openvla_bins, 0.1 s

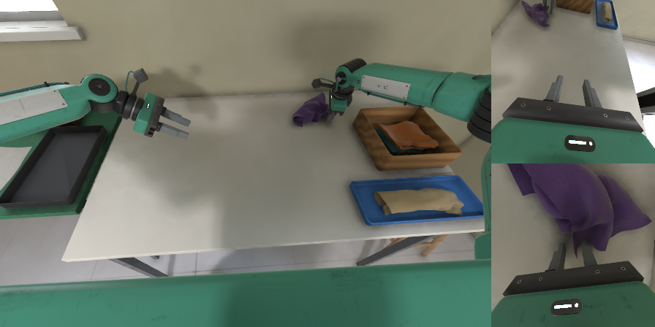R 336 -192 828, 3 44 90, 17 -89 43, 31. L -175 -101 588, 81 30 49, 6 80 -59, 40. Head -3 53. Camera 572, 0 -60 -80

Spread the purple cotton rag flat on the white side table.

128 128 128 128 128 128 0 128 128 128 128 128 128 94 128 128
